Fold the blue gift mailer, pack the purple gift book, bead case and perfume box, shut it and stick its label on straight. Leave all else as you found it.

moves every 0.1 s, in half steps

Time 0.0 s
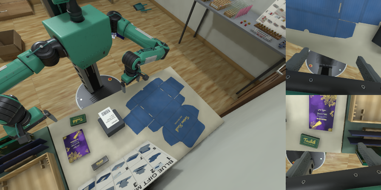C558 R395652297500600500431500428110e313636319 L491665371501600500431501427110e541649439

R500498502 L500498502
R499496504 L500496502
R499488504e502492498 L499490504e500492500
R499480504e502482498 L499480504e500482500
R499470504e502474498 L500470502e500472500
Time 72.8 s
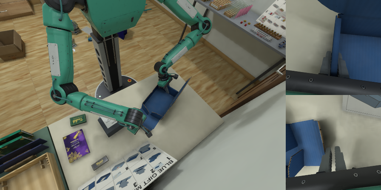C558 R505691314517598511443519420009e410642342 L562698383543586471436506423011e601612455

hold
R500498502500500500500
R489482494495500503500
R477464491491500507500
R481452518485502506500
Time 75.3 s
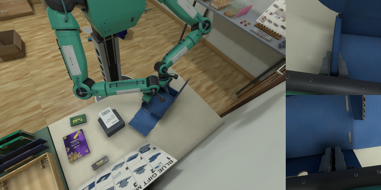C558 R521694358501600500441500420009e429652356 L562698382543586471436506424011e601612455

hold
hold
R496464497497500495500
R493430491493500491500
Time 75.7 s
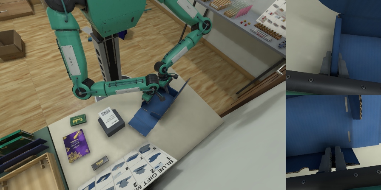C558 R521689358503600498441500420009e428652355 L562698382542586471435506424011e601612455

R491418466491502491500
R484430441493502491500
R477456420
R469486409500500500500
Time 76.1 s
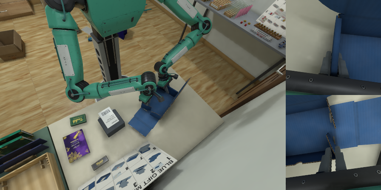C558 R516677344508600494440500420009e423647348 L562698382542586471435506424011e601612455

R465500404502500502500
R461506404501500504500
R459516407501500504500
R458526411503500505500 L505520507
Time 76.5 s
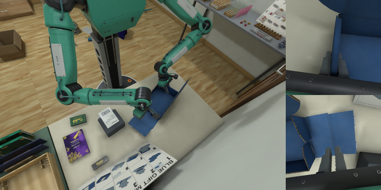C558 R509679326505600496440500420009e416642342 L562698382542586471435506424011e601612455

R458536415503500505500
R457544421503500505500
R461552434503500507500
R469558449503500505500
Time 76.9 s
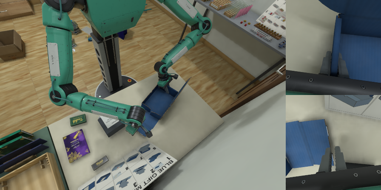C558 R499689309501600499440500420009e411640339 L562698382542586471435506424011e601612455

R486562474502500502500
R497558493
R502534502
R502510502
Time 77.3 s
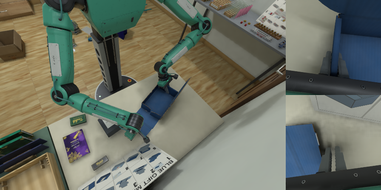C558 R497700305500600500440501420009e411641341 L562698382542586471435506424011e601612455

hold
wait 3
R505498509
R510494518
R511486522
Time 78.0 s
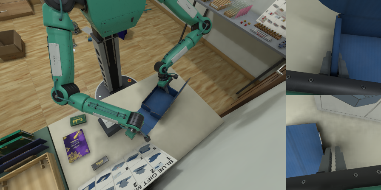C558 R498700307500600500440500420009e412642341 L562698382542586471435506424011e601612455

R511480520500502500500
R513474520502500498500
R515472524507500495500e503496494
R520472531515498480500
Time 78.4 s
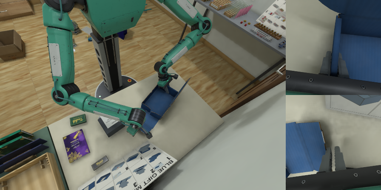C558 R501694310502600501439502421008e412641340 L562698382542586471435506424011e601612455

R523478534521498469500
R516490527515498478500
hold
hold
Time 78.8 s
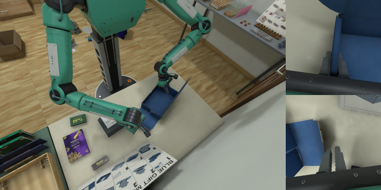C558 R504691314516598511442518421009e408643342 L562698382542586471435506424011e601612455

R503500505500500498500
hold
hold
R505508505512498488540
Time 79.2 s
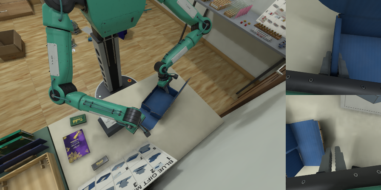C558 R504691315517598511442519421009e408643342 L562698382542586471435506424011e601612455

R513510510522496473540
R525492526521496469533
R538468542516496470500
R549460553516494472500
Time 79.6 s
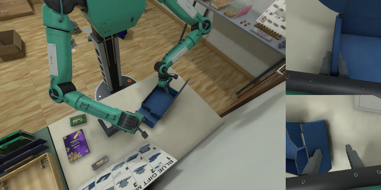C558 R509689319537590525450541424056e405646346 L562698382543586471436506424011e601612456

R554464558518494472500
R554478560521494477500
R550486560523494479500
R542496557518496486500
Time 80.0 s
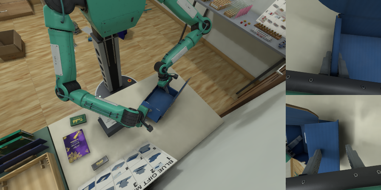C558 R520683332550577540463561429056e410650351 L562698383543586471436506424011e601612455

R535502553
R525506550498502502500
R516510545487504508500
R510516530467508520500
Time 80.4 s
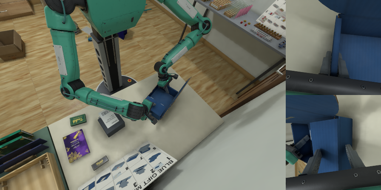C558 R526684342551577539463560429056e413653355 L562698383543586471436506424011e601612455

R508522515449514529500
R506528503441518532500
R505532497439518528500
R502538486441518520500
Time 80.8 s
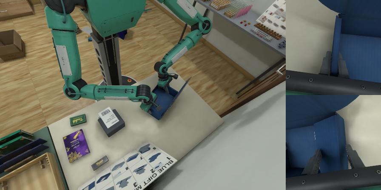C558 R528690344534594498445518419056e418653355 L562698383543586471436506424011e601612455

R499538480448516511500
R496524485467510503500
R499508494488504500500
hold
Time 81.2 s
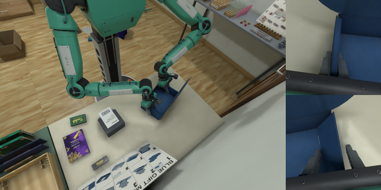C558 R527695341528592472438496422056e419654358 L562698383543586471436506424011e601612455

hold
R493504481481504491466
R489504464464508483500
R490502474472506486500
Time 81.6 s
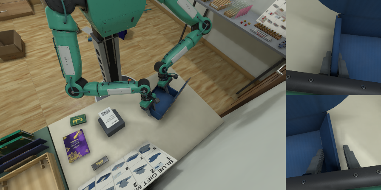C558 R527696339533586461436490424035e416655359 L562698382543586471436506424011e601612455

hold
R496496487
hold
R496502487
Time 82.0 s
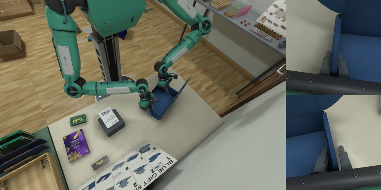C558 R526696338535583457435488425024e414655360 L562698382542586470436506424011e601612455

R496510487
R495514489
R495520489
R495526489
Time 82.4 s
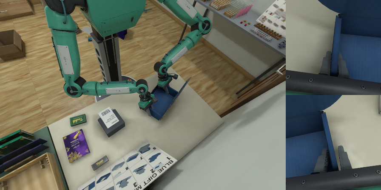C558 R526697337535583456435488425023e414656360 L562698382543586471436506423011e601612455

R493532489
R493536489
R493538489
R494538487
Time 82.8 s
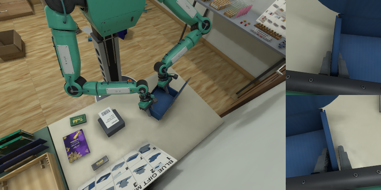C558 R526699337533584457435488425023e415656360 L562698382543586471436506423011e601612454

hold
R496536487
hold
R496534487495500495500
hold
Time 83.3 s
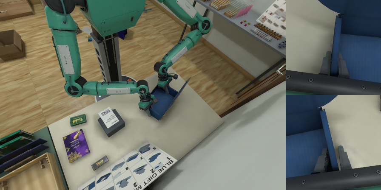C558 R526699337532585457435487425023e415656360 L562698382543586471436506423011e601612454

R496532487495500495495
R496524487
R496512485
R496502487
